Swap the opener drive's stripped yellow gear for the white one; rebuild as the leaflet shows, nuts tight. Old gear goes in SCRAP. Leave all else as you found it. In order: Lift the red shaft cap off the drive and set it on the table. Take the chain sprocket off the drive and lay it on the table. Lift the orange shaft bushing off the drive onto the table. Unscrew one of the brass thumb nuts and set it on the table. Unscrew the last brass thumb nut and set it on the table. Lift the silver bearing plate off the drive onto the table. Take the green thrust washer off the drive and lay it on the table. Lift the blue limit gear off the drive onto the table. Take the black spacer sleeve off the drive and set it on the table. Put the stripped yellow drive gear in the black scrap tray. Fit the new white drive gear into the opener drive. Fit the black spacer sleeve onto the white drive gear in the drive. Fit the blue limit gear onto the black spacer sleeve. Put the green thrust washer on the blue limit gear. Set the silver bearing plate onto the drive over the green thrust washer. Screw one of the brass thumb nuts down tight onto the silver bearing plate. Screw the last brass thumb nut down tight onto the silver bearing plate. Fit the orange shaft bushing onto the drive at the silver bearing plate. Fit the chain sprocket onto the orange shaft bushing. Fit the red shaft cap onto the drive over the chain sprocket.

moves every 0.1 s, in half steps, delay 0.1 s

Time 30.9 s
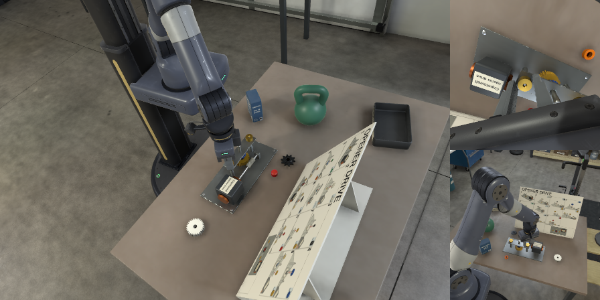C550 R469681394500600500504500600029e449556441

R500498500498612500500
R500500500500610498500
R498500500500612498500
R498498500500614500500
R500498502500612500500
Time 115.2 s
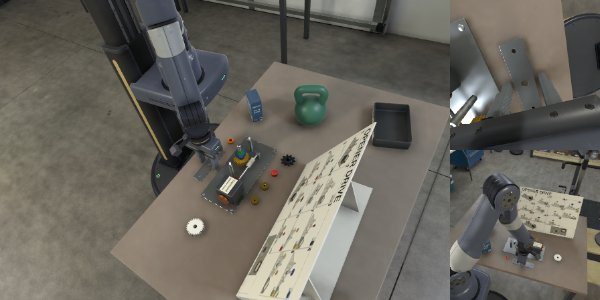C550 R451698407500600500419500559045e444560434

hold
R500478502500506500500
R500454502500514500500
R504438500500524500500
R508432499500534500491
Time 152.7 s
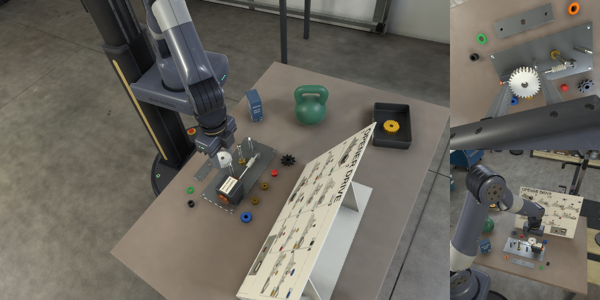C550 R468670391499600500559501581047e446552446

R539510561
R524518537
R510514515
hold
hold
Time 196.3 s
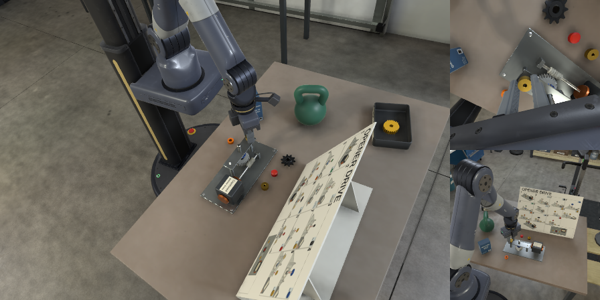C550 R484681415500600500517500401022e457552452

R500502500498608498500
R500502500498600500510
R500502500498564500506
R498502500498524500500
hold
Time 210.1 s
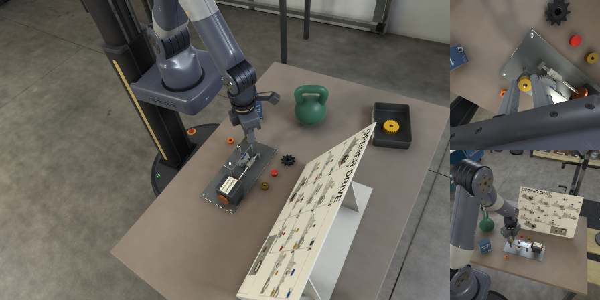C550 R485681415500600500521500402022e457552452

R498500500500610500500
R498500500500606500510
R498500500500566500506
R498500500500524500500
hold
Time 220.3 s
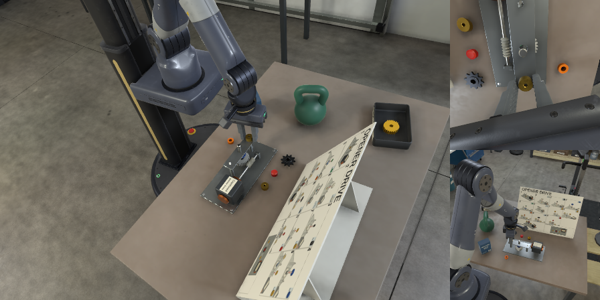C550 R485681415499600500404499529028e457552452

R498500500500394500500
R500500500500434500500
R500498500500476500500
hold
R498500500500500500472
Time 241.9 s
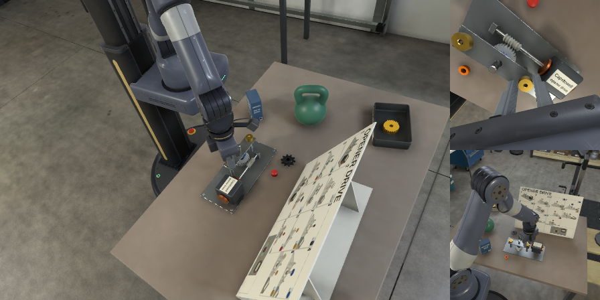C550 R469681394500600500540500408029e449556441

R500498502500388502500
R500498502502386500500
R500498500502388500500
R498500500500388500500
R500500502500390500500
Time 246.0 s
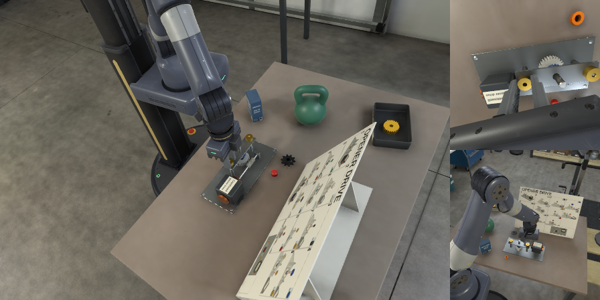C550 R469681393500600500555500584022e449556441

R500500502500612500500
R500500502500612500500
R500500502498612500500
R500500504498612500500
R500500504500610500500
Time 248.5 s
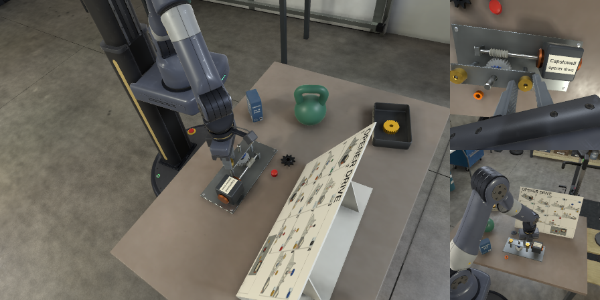C550 R469681394500600500489500401029e449556441

R500498500500388500500
R498500500500390502500
R498500500500388502500
R500500502502386500500
R500498502502388500500
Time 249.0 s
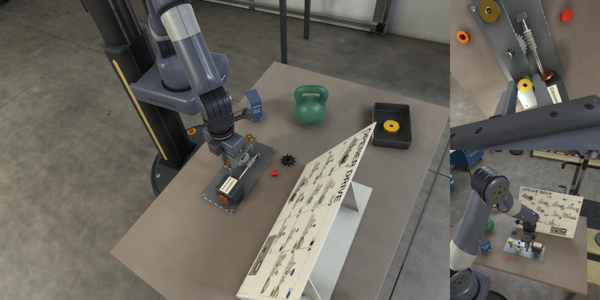C550 R469681394500600500581500441029e449556441

R500498500500390500500
R500500500500388500500
R500500502500388500500
R498500502500388500500
R498498500500388500500
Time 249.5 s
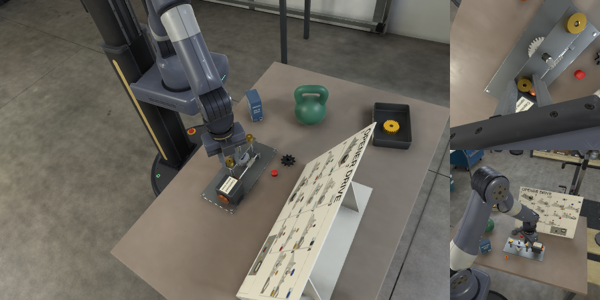C550 R469681394500600500592500539029e449556441

R500498500500386502500
R500500500500388502500
R500500502500390500500
R498500500500388500500
R500498500500388500500
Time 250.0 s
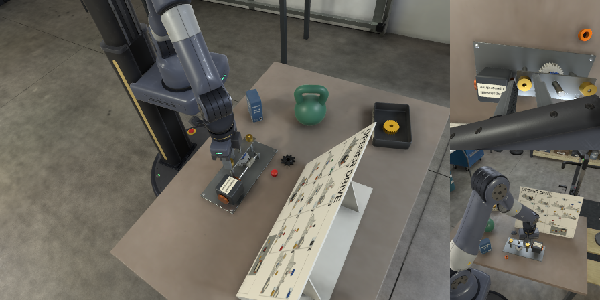C550 R469681394500600500512500599029e449556441

R500498500500388500500
R500500502500386500500
R500500502500388500500
R500500502500388500500
R498498500500388500500
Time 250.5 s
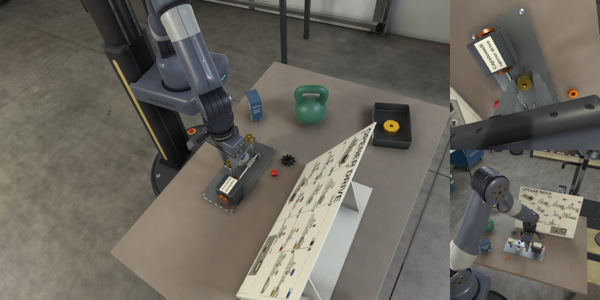C550 R469681394500600500420500561029e449556441

R498498500500388502500
R500498500500396502500
R500500502500436500500
R500500500500476498500
hold
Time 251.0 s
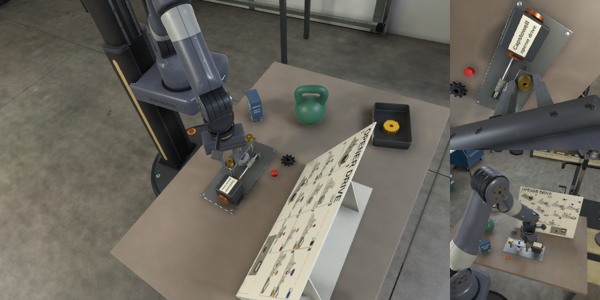C550 R469681394500600500401500484029e449556441

R500498500500500500471
hold
hold
R500500502
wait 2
R500500502500546500500
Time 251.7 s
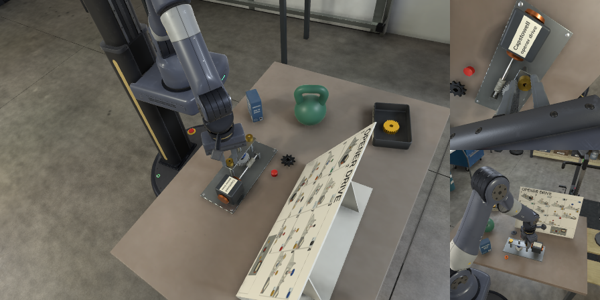C550 R469681394500600500401500483022e449556441

R500500502500592500500
R500500502500612500500
R500500502500614500500
R500500502498610500500
R500500502498612500500
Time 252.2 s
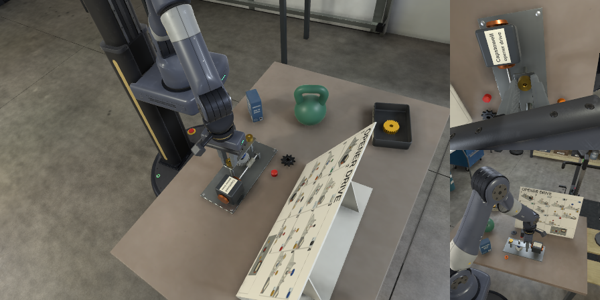C550 R469681394500600501417500555022e449556441

R500500502500612500500
R500500502500612498500
R500500502498612498500
R500500502498614498500
R500500502498612500500
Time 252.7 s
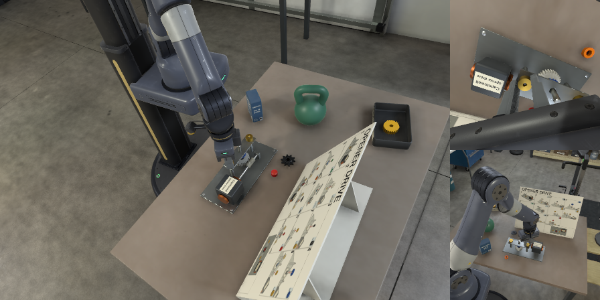C550 R469681394500600500495500600022e449556441

R500500502500612500500
R500500502498612500500
R500500502498614500500
R500500502500612500500
R500500502500612500500
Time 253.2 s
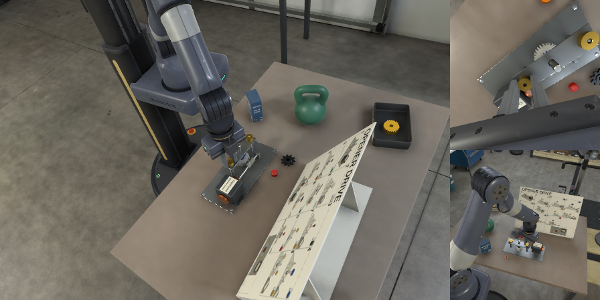C550 R469681393500600500589500546022e449556441

R500500502500612500500
R500500502498612500500
R500500502498614500500
R500500502500610498500
R500500502500612498500
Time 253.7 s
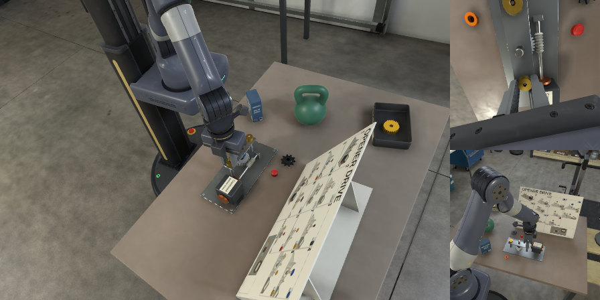C550 R469681393499600500589501455022e449556441

R500500502498614498500
R500500502498612498500
R500500502498610498500
R500500502498612500500
R500500502498614500500
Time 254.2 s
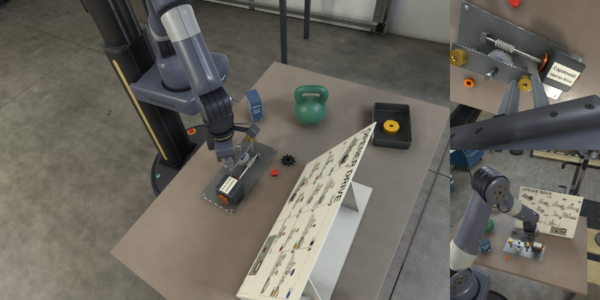C550 R469681394500600501507501400022e449556441

R500500502498612500500
R500500502498606500510
R500500502498568500507
hold
hold
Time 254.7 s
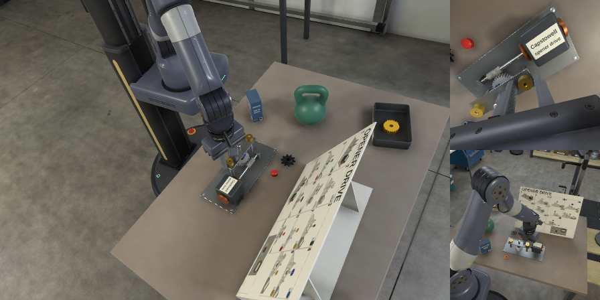C550 R469681394500600500418500442029e449556441

R500498500500492500500
R500498500500454500500
R500500500500412500500
R498500500500392500500
R498500500500388500500
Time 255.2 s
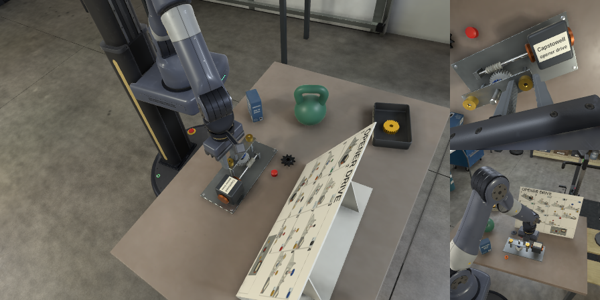C550 R469681394500600500441500420029e449556441

R500498500500388500500
R500498502500386500500
R500498502500388500500
R500500500500388500500
R500500500500388502500
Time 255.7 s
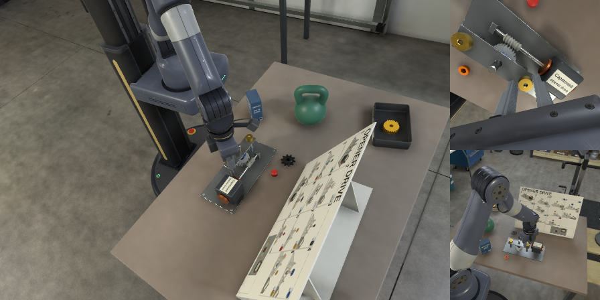C550 R469681394500600500540500408029e449556441

R498500500500386502500
R498498502500388500500
R500498502500390500500
R500500500500388500500
R500500500502388502500
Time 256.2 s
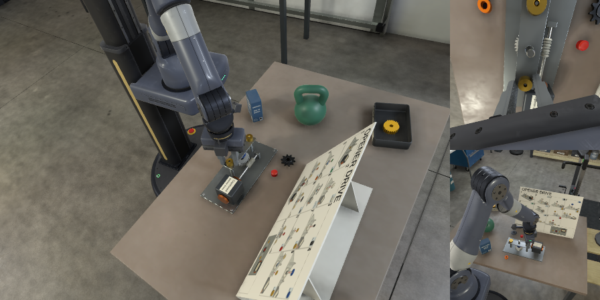C550 R469681394500600500599500489029e449556441

R498500500500388502500
R500498502500388500500
R500498502500388500500
R500500500500388500500
R500500500500386500500
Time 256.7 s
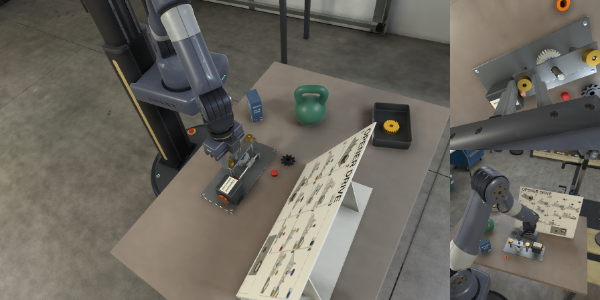C550 R469681394500600500561500579029e449556441

R498498500500386502500
R498498502500388502500
R500500502500388500500
R500500500500388500500
R500500500500388500500
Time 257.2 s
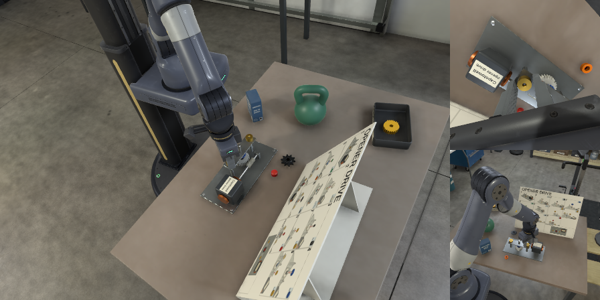C550 R469681394500600500461500592029e449556441

R500498502500390500500
R500498502500390502500
R498498500500388502500
R500500500500394500500
R498500500500432500500
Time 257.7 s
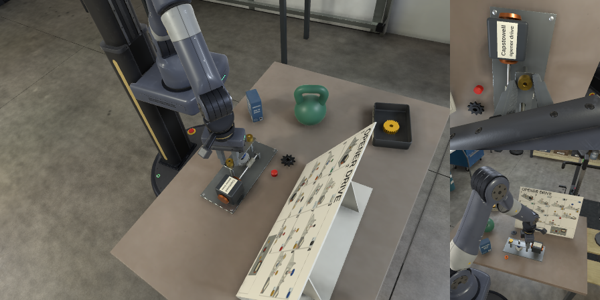C550 R469681394499600500401499513029e449556441

R500500502500476500500
hold
R500498500500500500471
hold
hold
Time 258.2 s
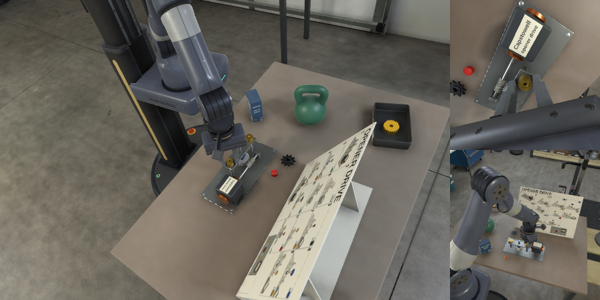C550 R469681394500600500401500483028e449556441

hold
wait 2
R500500500500548500500
R500500500500594498500
R500500500498610498500
R500500500498612500500
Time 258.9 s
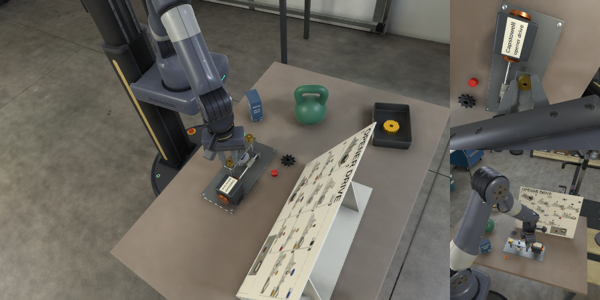C550 R469681394500600500401499517022e449556441

R500500500498612498500
R500500500498612498500
R500500500498614498500
R500500502498612498500
R500500502498612500500
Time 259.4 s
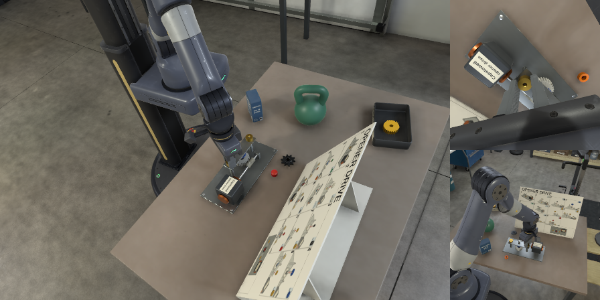C550 R469681394499600501465499594022e450556441

R498500502498612500500
R498500502498610500500
R498500502498612500500
R500500502498614500500
R500500502498612500500
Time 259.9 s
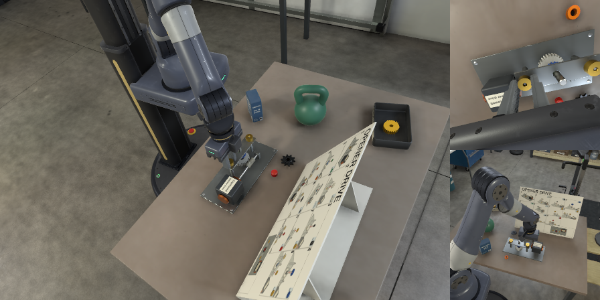C550 R469681393500600501563500578022e449556441

R500500502498612500500
R500500502498614500500
R500500502498612500500
R500500504500612500500
R500500504500612500500
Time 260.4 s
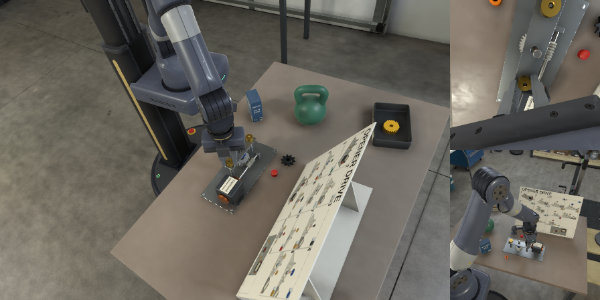C550 R469681393500600500599500484022e449556441

R500500502500612500500
R500500502498614500500
R502500502498612500500
R502500502498612498500
R502500502498612498500
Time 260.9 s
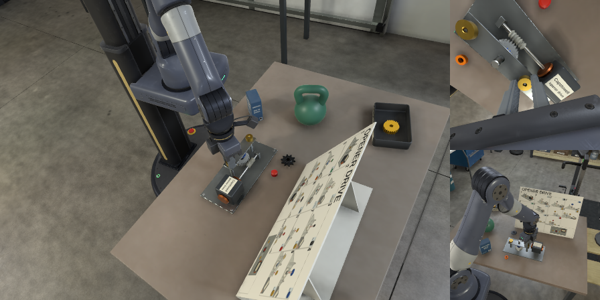C550 R469681393499600500536501407022e449556441

R502500502498612498500
R502500502498614498500
R502500502498612500500
R502500500498604500510
R502500500498566500507
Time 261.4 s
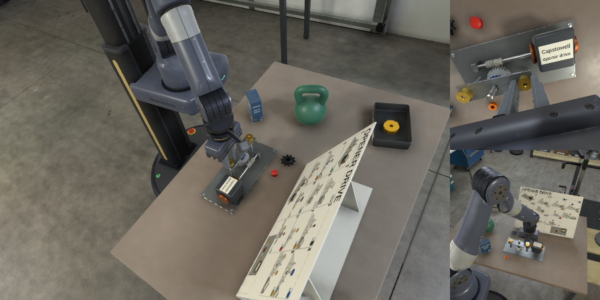C550 R469681394500600501437500422022e449556441

hold
R498498502
R498498502500492500500
R498498500500454500500
R500500500500412500500
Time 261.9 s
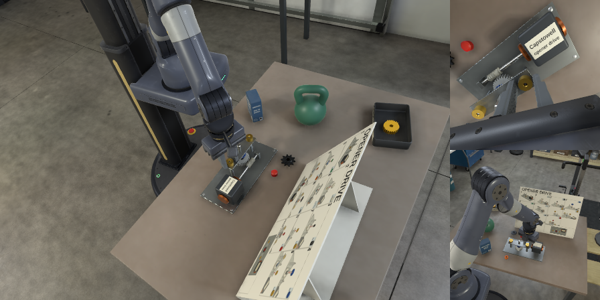C550 R469681394500600500419500442029e449556441

R500500500500392500500
R500500502500386500500
R500498502500390500500
R500498500500388500500
R500498500500388500500
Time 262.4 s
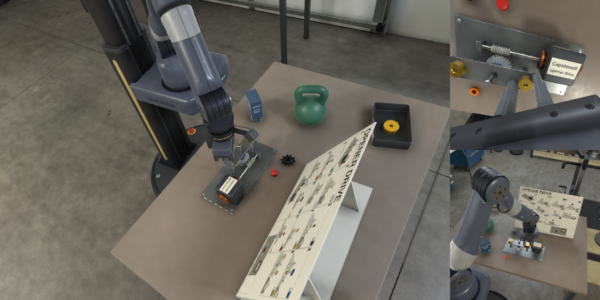C550 R469681394500600500499500400029e449556441

R498500500500388502500
R498500502500388502500
R500500502500390500500
R500498500500388500500
R500498500500388500500
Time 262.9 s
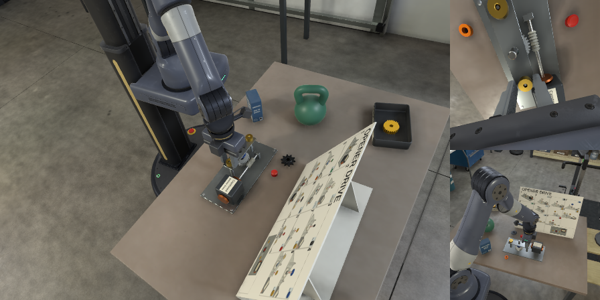C550 R469681394500600500586500449029e449556441

R500500500500390500500
R498500502500388502500
R498500502500386502500
R500498500502386500500
R500498500502388500500
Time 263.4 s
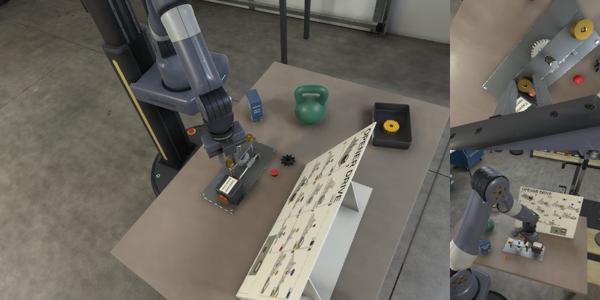C550 R469681394500600500592500539029e449556441

R500500500500388500500
R500500502500388500500
R500500502500390500500
R500498500500390500500
R500498500500386500500
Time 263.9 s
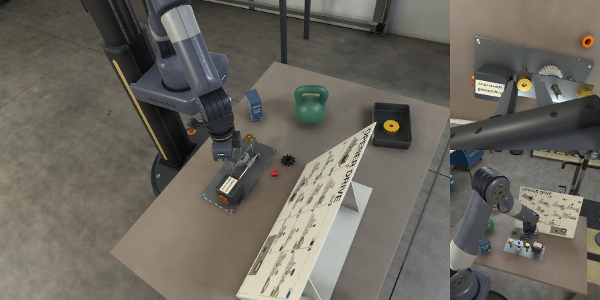C550 R469681394500600501502499600029e449556441

R498500500498388500500
R498500502498390500500
R500498502500390502500
R500498500500388502500
R500500500500388500500
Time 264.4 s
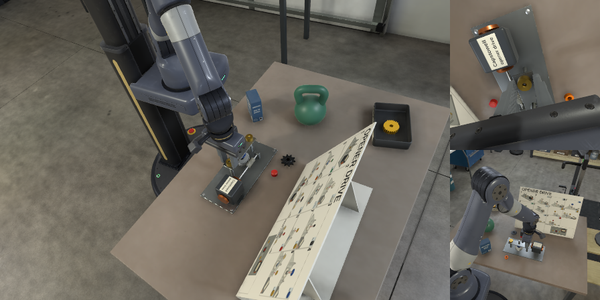C550 R469681394500600500415500552029e449556441

R498500500500396500500
R500500502500432500500
R500498502500476500500
hold
R498498500500500500471
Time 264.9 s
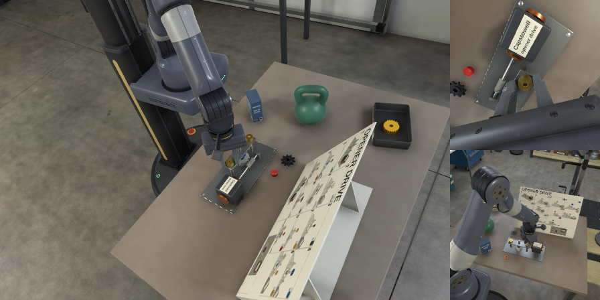C550 R469681394500600500401500483029e449556441

hold
R500500500
hold
hold
hold
R500500500500546500500
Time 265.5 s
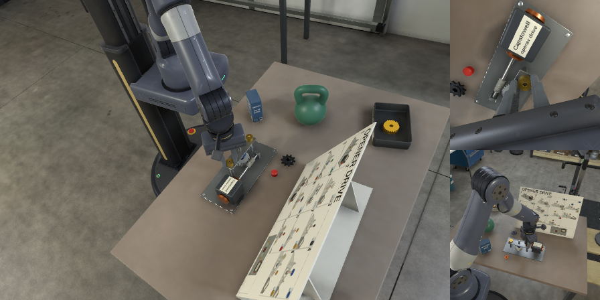C550 R469681394500600500401500483022e449556441

R500500500500594500500
R500500500500612500500
R500500500500612500500
R500500502498612500500
R500500502498614500500
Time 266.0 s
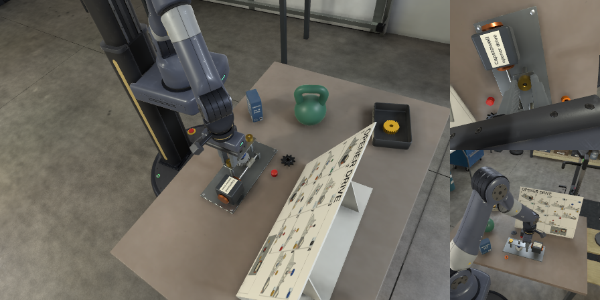C550 R469681394500600500422499563022e449556441

R500500502500614498500
R500500502500614498500
R500500502498612498500
R500500502498610500500
R500500502498614500500
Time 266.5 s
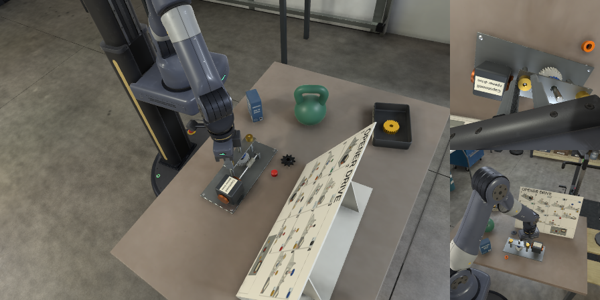C550 R469681393500600500515500599022e449556441

R500500502498614500500
R500500502498612500500
R500500502498614500500
R500500502498614500500
R500500502498610500500
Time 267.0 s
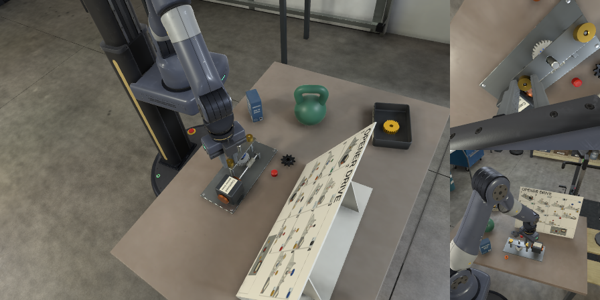C550 R469681393500600501593500536022e449556441

R500500502498612500500
R500500502500614500500
R500500502500614498500
R500500502500610498500
R500500502498612500500
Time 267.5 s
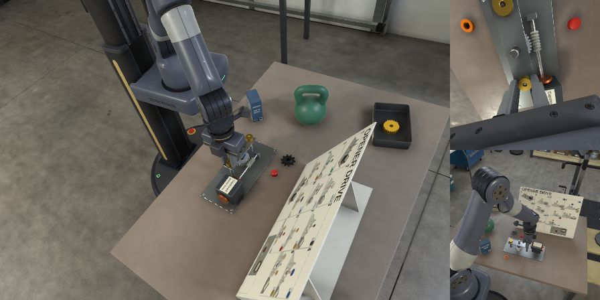C550 R469681393500600500578501437022e449556441

R500500502498612500500
R502500502498612498500
R502500502498612498500
R502500502498614498500
R500500502498614498500
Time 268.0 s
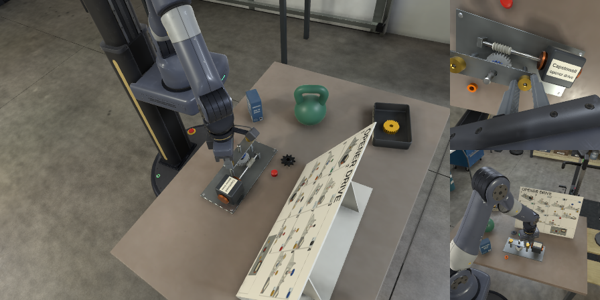C550 R469681394499600501485501401022e450556441

R500500502498612498500
R500500502498606500510
R500500502498568500507
R500500500
R500498500500504500500
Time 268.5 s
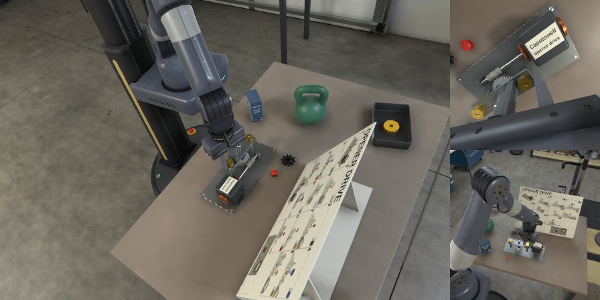C550 R469681394500600500418500443029e449556441

R500498500500492500500
R500500500500452500500
R500500500500412500500
R500500500500392500500
R500498500500390500500
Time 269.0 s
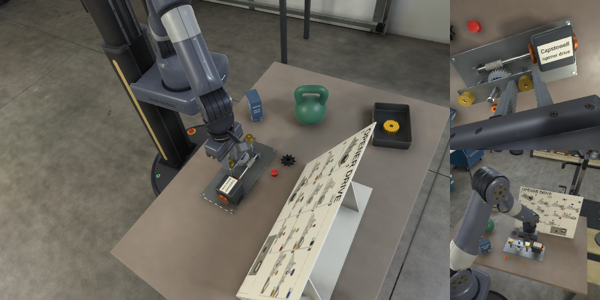C550 R469681394500600500450500414029e450556441

R498498502500388500500
R498498502500388500500
R500500500500386500500
R500500500500386502500
R500500502500388502500
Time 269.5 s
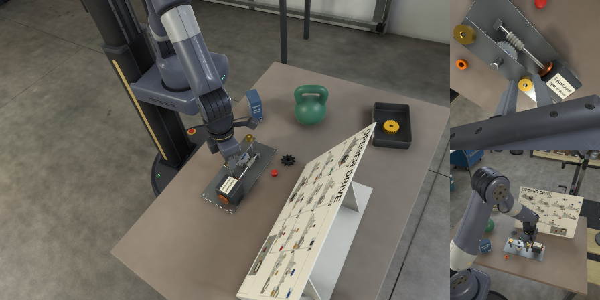C550 R469681394500600500550500413029e449556441

R500498502500388500500
R498498500500388500500
R498500500500388500500
R500500500502390500500
R500500500500388502500
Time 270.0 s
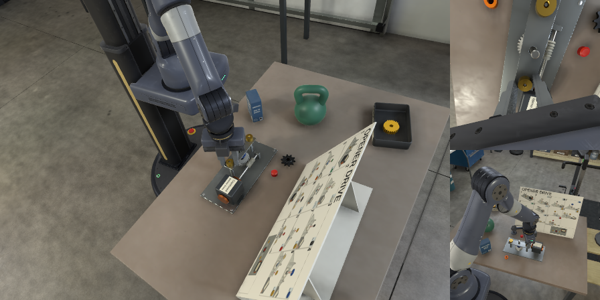C550 R469681394500600500600500499029e449556441

R500498502500388502500
R500498502500386500500
R500498500500386500500
R498500500500396500500
R500500502500434500500
